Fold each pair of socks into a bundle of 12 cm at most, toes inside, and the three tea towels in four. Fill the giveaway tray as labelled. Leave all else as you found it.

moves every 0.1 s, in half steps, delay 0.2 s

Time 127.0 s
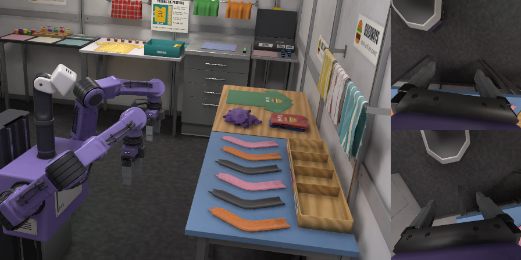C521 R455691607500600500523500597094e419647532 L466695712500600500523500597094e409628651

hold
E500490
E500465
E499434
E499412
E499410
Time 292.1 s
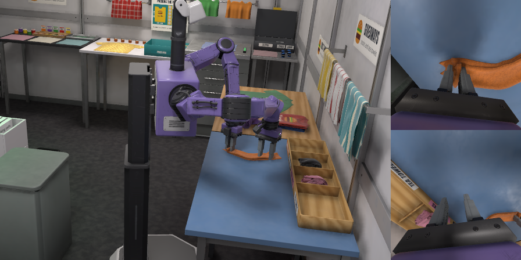C521 R585694672500600499417500556038e542619603 L558727759500600500576500435018e545613817

L507504495500500500494
L509504495500500500494
L511506493
hold
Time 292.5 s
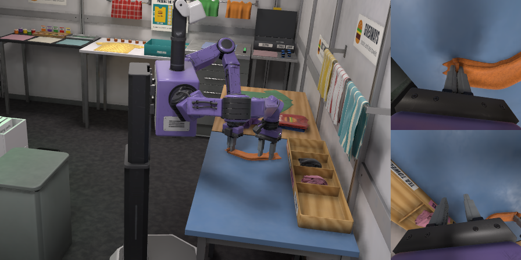C521 R585694672500600499417500556038e542619603 L559727758500600500576500435006e546613816

L504504496
hold
hold
hold
L502496500
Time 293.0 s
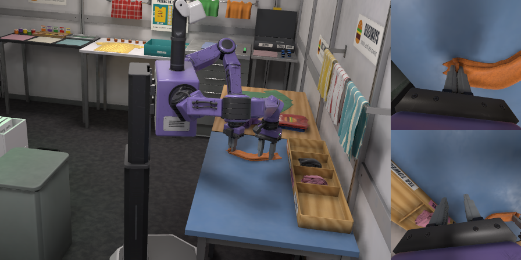C521 R585694672500600499417500556038e542619603 L560727757500600500576500435006e546613816

L504490498500498500500
L509478495502496500500
L511470491502494502500
L513466487502492502500
L517468486504490504500
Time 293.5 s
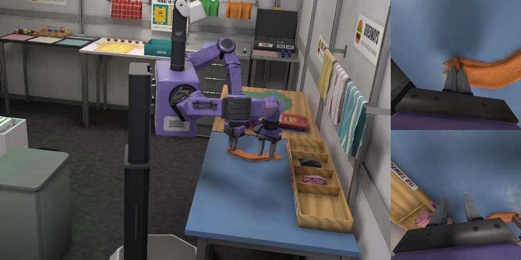C521 R585694672500600499417500556038e542619603 L561725757500600500577500437006e546611815

L522472482503488506500
L526474480505488507500
L528478479505486509500
L528482477505484509500
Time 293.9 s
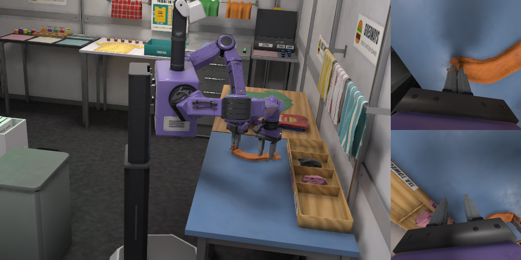C521 R585694672500600499417500556038e542619603 L564719754497600502581504442006e546608812

L528486477505482509500
L530488479505482509500
L532492481505482511500
L534496483505482511500e519520474
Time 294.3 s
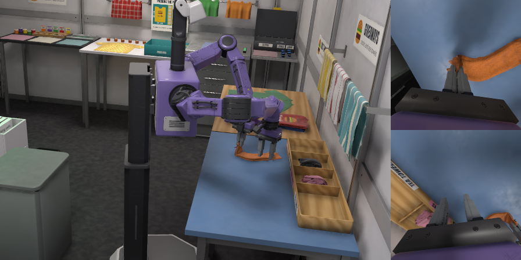C521 R585694672500600499417500556038e542619603 L570716750491600505586510450006e549608807

L534500483505482511500
L536502485505482511500
L535508487505482513490
L535510487505484513500
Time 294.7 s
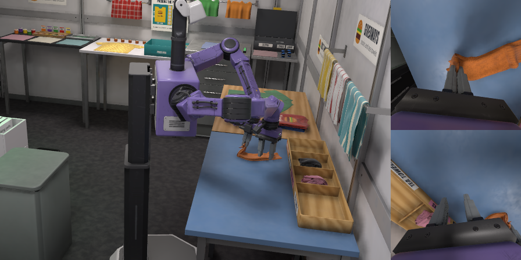C521 R585694672500600499417500556038e542619603 L576715747484598507590517460006e552612802

L535514489505484513500
L533516489505484511500
L531520491503484510500
L529522491503488508500
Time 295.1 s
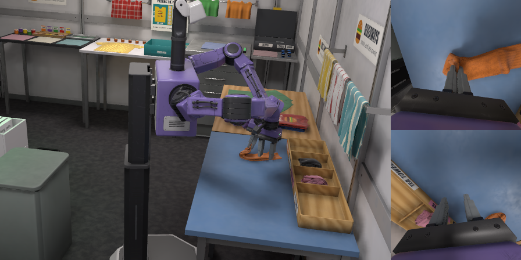C521 R585694672500600499417500556038e542619603 L581717745476597508592525469005e554616797

L525524492503490508500
L521524494503492506500
L516520498501492506500
L510514499
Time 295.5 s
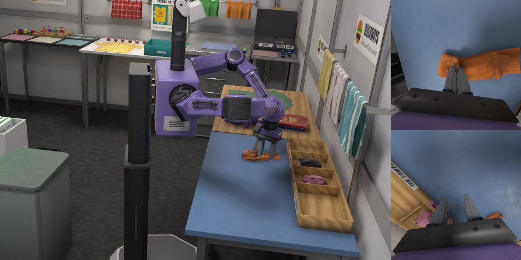C521 R585694672500600499417500556038e542619603 L587721743469595508592532477005e558623791

L506508499
hold
hold
hold
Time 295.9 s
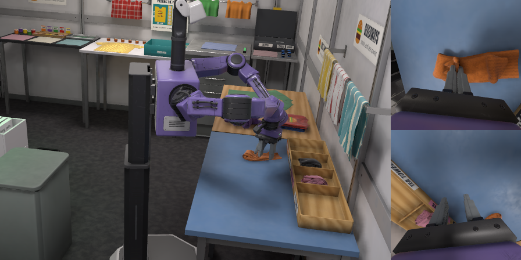C521 R585694672500600499417500556038e542619603 L589724743467594507592534480005e558626790

L500496502500498502511
L500494502500498502517
L502492500
L504490498
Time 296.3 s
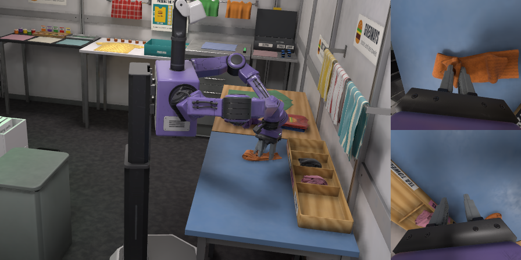C521 R585694672500600499417500556038e542619603 L589723743466594507592534480022e558626790

L506486497
L510482497500500500508
L512478497500498498500
L514474499501496494510
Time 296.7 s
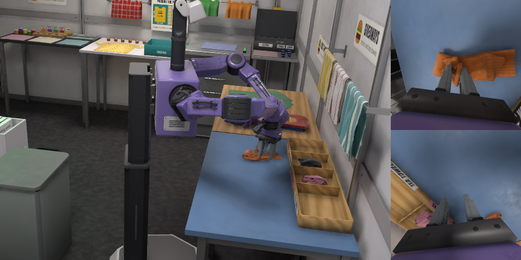C521 R585694672500600499417500556038e542619603 L590721743466594507592535480030e558625790

L520470500499490488500
L528466501498486484500e490474523
L534472503498480482500e492478519
L538482506498476482500
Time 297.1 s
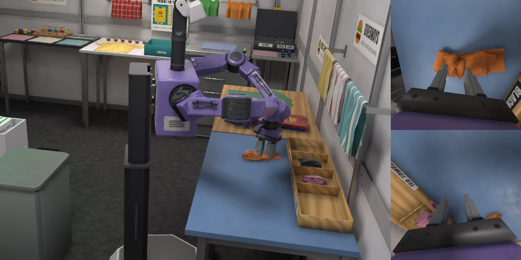C521 R585694672500600499417500556038e542619603 L594716743472596505595529485040e557621791

L539490508498474482500
L541496510500474482500
L543498512500474482500
L545504512500474484500
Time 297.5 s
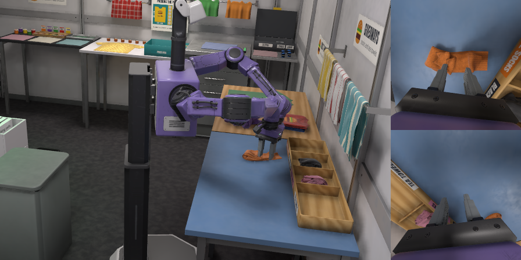C521 R585694672500600499417500556038e542619603 L600713744481598501598519498040e556619793

L543508510499476486500
L539514510501478488500
L529514509501482490500
L524512506501488492500
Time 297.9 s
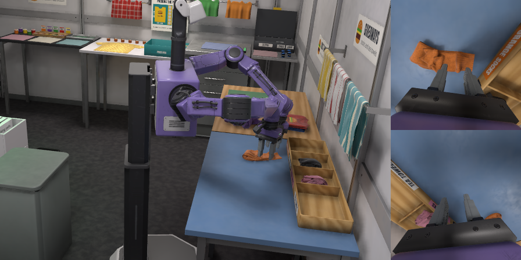C521 R585694672500600499417500556038e542619603 L608715746491600499598509515040e556618792

L512506503500492496500
hold
L502500500
hold
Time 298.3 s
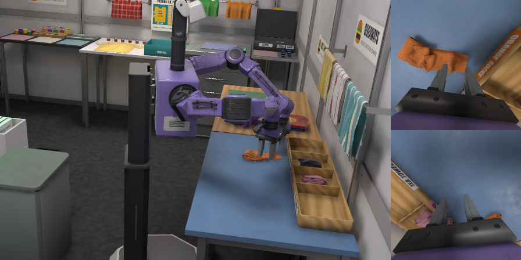C521 R585694672500600499417500556038e542619603 L611716747494600499598506521040e556619791

L500500500
L500502500500500500503
L500508502
L500516502
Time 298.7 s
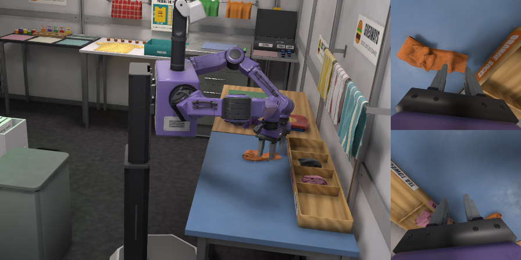C521 R585694672500600499417500556038e542619603 L611716747494600499598506521040e557619791

L500528502500502498500
L500536502
L500540504
L502536504
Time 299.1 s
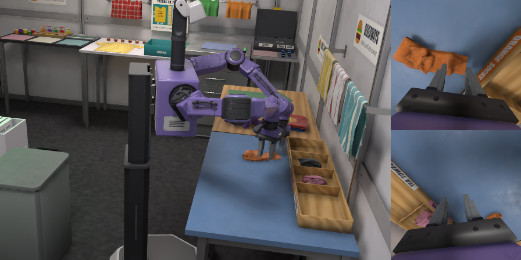C521 R585694672500600499417500556038e542619603 L611720747495600499598505521043e557620791

L502528504
L500520502
L500510500
hold
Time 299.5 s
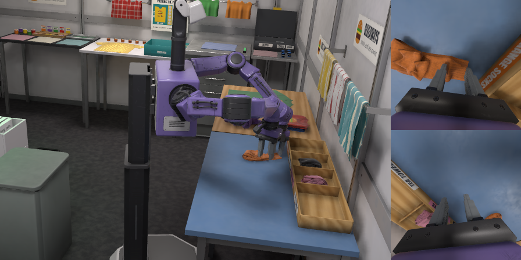C521 R585694672500600499417500556038e542619603 L612726748495600499598505520043e558625790

L500502500
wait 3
L500502500
L500504500
L500506500
L500506500
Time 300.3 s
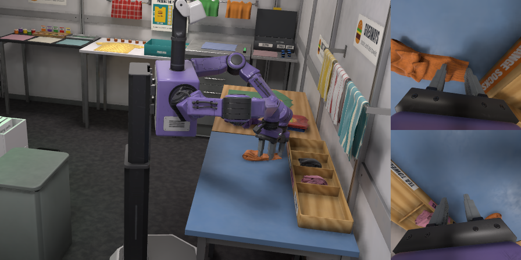C521 R585694672500600499417500556038e542619603 L612727748495600499598505520043e558625790

hold
L498506500
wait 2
L500506500
hold
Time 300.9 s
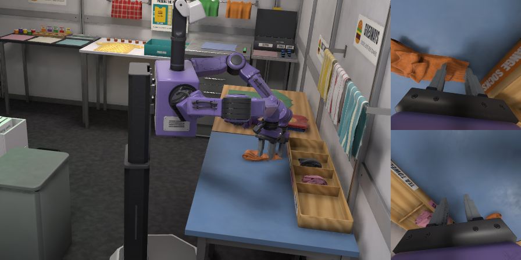C521 R585694672500600499417500556038e542619603 L612727748495600499598505520043e558626790

hold
L498506500500500500494
L496506500
L494506499500500500493
L492506499
L490504499500500500494
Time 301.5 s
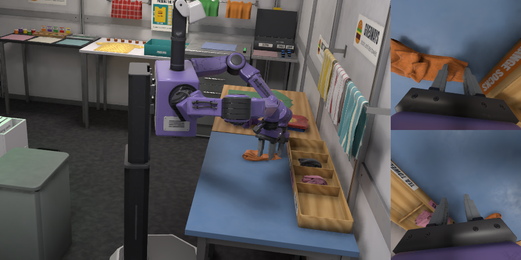C521 R585694672500600499417500556038e542619603 L611727748496600499598505520031e558625790

L490506499
L490506499500500502493
L490504499
L490504499500500502494
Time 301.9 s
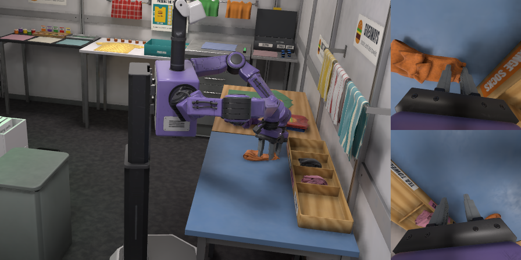C521 R585694672500600499417500556038e542619603 L610727747496600499598504520018e558624790

L490504499500500500500
L490506499500500500494
L488506499500500500494
L486506499
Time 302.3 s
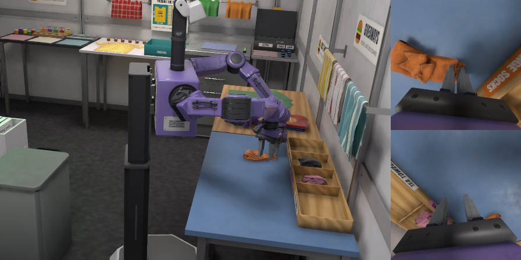C521 R585694672500600499417500556038e542619603 L608727747495600499598505520006e558623790

hold
hold
hold
hold
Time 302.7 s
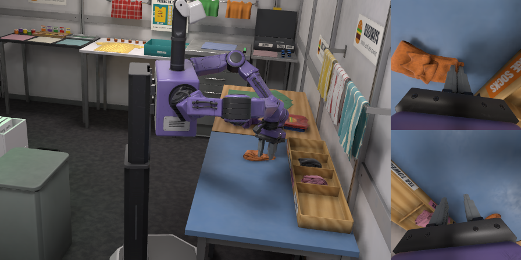C521 R585694672500600499417500556038e542619603 L607727747496600499598505520006e557622790

hold
L498496500500502498500
L494492501503502494500
L490484501503504490500
L488476499503504486500
L486468499504508482500
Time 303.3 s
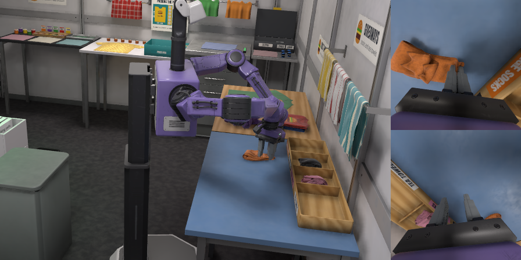C521 R585694672500600499417500556038e542619603 L606726747498600500598502519006e557620790

L484468498504510480500
L482470496502510478500
L480472494502512478500
L480474496502512478500
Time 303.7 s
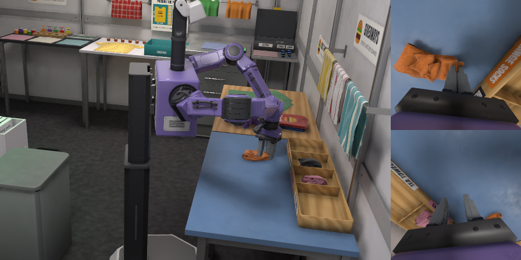C521 R585694672500600499417500556038e542619603 L604721746509600502599491514006e553610789

L478474496502512478500
L478474496502514478500
L476474496502516480500e467448469
L478476496502516480500e465450465
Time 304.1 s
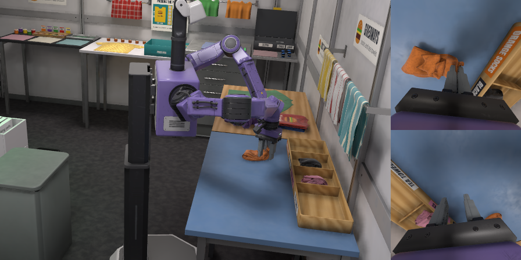C521 R585694672500600499417500556038e542619603 L600717745523597502597477507006e548599785

L478476496500516480500e460450454
L476482498498516478500e452450429
L472486501498516478500e454458433
L466492503500516478500e472476477
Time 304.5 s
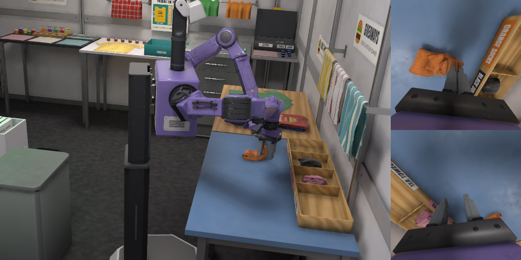C521 R585694672500600499417500556038e542619603 L596712745535594499594465497006e541590776

L466496503498516478500e502496542
L470498503496516474500e520514584
L474498504494516473500e527524593
L474502502494514473500e529534579
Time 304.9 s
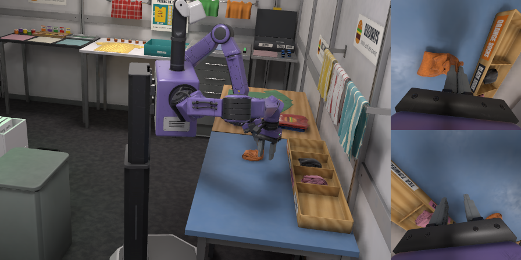C521 R585694672500600500417500556038e542619603 L590711745547588495587453489006e539588779

L474506500494512475500e528538563
L476514502494510477500e530546549
L478518502494510477500
L480524504494508479500
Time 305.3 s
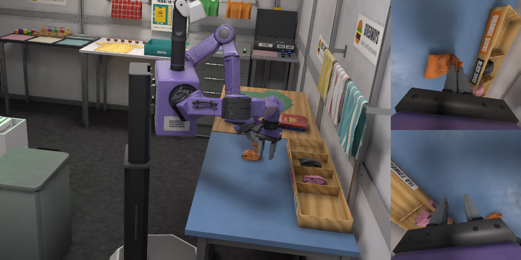C521 R585694672500600499417500556038e542619603 L585711745560579488577439483006e544594791

L480524504494506479500
L482526504496504482500
L484526504496504484500
L485526505497502488500
